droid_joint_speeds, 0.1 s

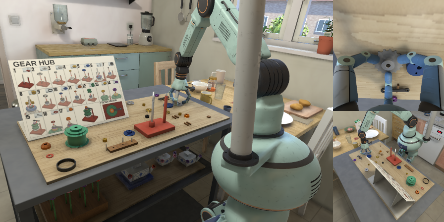R joints 23 42 95 6 35 -86, 471 -210 13, 1 0 -100, 53 85 0, 43, tips 0 -30 132, 26 15 132, -26 15 132. Torso joints 264. Base. Camera -295 715 466, 62 -68 -39, -71 -70 8

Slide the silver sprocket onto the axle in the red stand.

[0.01, -0.04, 0.02, 0.00, 0.02, -0.01, 0.70, 0.000, 0.029, 0.000, -0.013, -0.009, 0.009, 0.017, -0.008, 0.006, 0.000, 0.000, 0.000, 0.00]
